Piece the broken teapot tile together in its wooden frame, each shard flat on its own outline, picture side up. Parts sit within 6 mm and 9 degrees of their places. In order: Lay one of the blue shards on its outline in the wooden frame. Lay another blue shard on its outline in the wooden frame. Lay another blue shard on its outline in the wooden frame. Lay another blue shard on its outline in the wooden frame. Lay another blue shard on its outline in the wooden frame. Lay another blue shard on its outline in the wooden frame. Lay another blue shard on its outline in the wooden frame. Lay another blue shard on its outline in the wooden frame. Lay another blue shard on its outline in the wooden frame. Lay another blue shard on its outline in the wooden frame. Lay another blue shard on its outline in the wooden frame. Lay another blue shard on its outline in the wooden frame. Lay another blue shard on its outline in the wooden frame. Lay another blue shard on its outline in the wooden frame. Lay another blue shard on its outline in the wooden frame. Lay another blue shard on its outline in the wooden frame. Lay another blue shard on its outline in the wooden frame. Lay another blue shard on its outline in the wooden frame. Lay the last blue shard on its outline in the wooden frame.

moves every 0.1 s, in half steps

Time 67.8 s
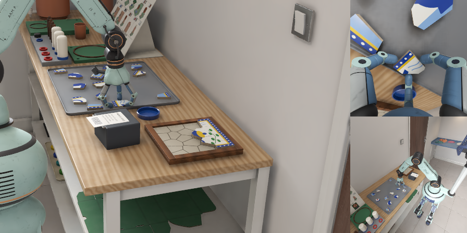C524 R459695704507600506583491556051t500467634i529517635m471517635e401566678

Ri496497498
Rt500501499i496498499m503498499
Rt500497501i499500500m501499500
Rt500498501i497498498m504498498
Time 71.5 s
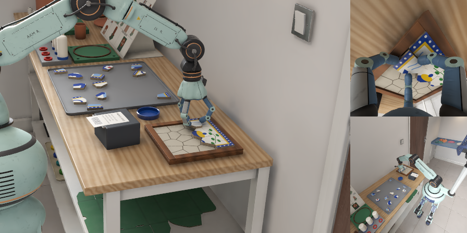C524 R523691661506599491556489418043t500469634i526514633m475514633e440592658

R500506502
hold
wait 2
Rt500501500i496499499m504499499
R500498500t500500501i499500500m501500500
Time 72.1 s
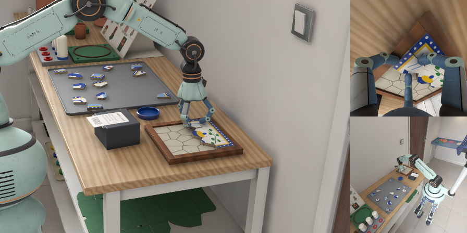C524 R523692661506599491556489418043t500469633i526514633m474514633e440593658

R500496500t500498500i502501500m498501500
R500494500t500495502i504502502m496502502
R500488500t500496501
R500484500t500498501
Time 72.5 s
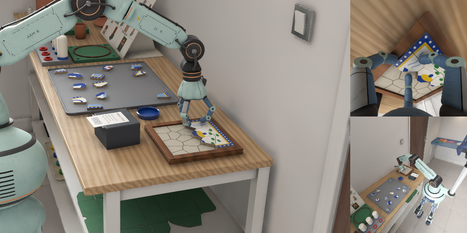C524 R523690661506599491556489418050t500466635i529515634m472516634e439592658

R500480500i501501500m499501500
R500474500t500501500i500501500
R500466500
R500460500
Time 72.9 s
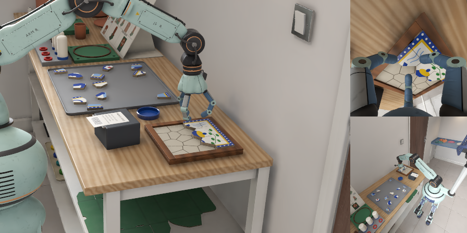C524 R523684661506599491556489418051t500466635i529516635m471517635e438590657

R500462500
R498470498
R500478498
R500486500
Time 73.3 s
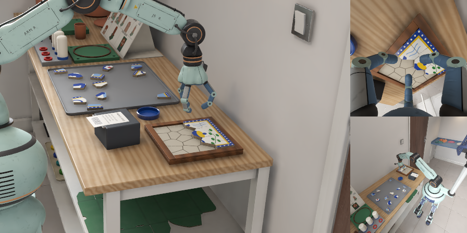C524 R523677661507599491556489418051t500466635i529517635m471517635e436587657

hold
hold
hold
B504500500
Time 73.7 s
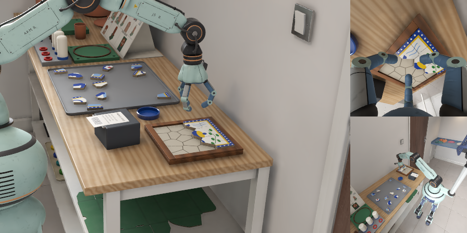C524 R523677661506599491556489418051t500466635i529517635m471517635e436587657

B515500499
B531500499
B544499499
B553499499
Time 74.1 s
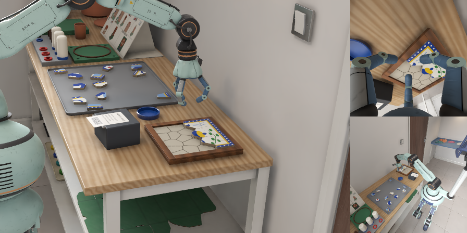C524 R518677675506599491556489418051t500466635i529517635m471517635e432587668

B553499499
B549500499
B538500499
B523500499
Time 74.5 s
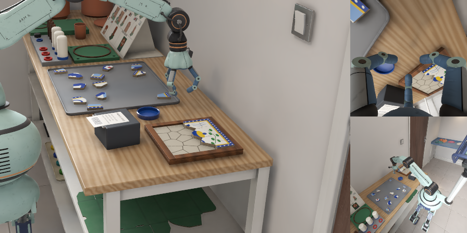C524 R512676692507599491556489418051t500466635i529517635m471517635e425587687

hold
hold
hold
hold
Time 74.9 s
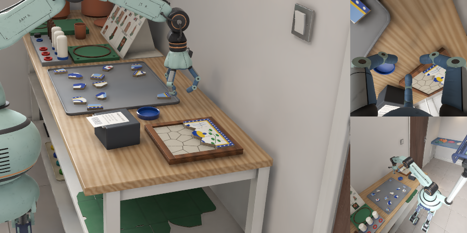C524 R511677693506599491556489418051t500466635i529517635m471517635e425587689

hold
hold
hold
R494500511500496500500t500502499i499500500m501500500
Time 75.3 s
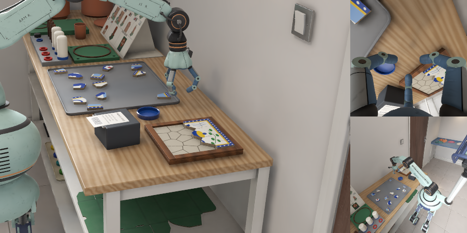C524 R511677693506599491556489418051t500466635i529517635m471517635e425587689

R488500529500492502500t500501500m501499500
R479500550499486504500t500504498i497498498m503498498
R470500571497480506500t500500499i499500500m501499500
R460500591497474506500t500499500
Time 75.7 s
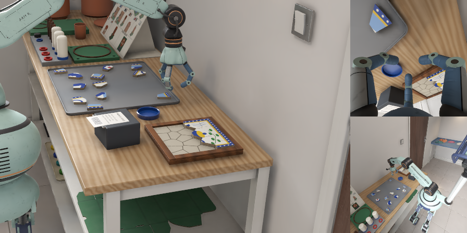C524 R506677706505599491566490426047t500469634i527516634m473516634e422586694

R453500609499468508500t500499500i501500500m500501500
R453500613499466508500
R452500615499466508500
R451500612499466508500t500502499i498499499m502499499
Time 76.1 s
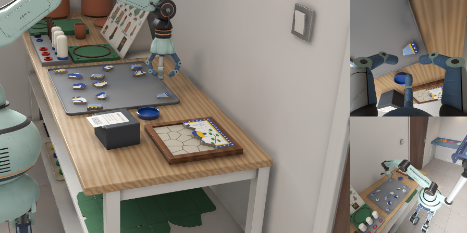C524 R495677731501599490583493445048t500468634i528516634m473516634e417587706

R451500612501466508500t500500499i499500500m500499500
R453500613501468508500
R453502613501468508500t500501499i499499499m501499499
R452506615501466510500t500500501i500500499m502499499
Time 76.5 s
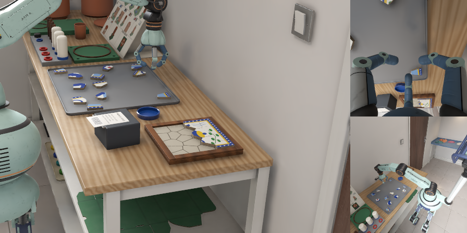C524 R484677756498599490595499468046t500469632i527515633m473515633e413592717

R453512613501466510500
R453526609501468508500t500501500i499500500m501500500
R459538597501472506500t500499500i498499500m501500500
R468548576503478506500
